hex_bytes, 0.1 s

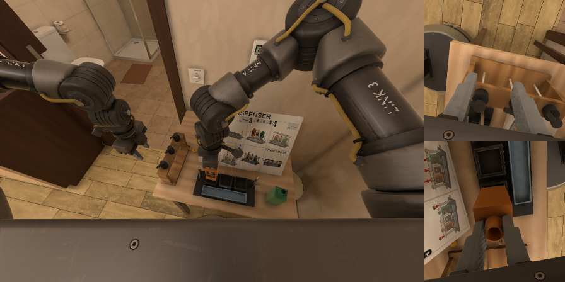R 1 516 241, 0 100 0, -12 0 -99, 21. L -265 487 279, 1 100 1, 20 -1 98, 43. Base. Head 0 56. Camera 1498, 0 83 56, 100 0 0

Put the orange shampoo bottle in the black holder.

7FD8048127EC8137E9FEF8008008008008008009C7800800800800800
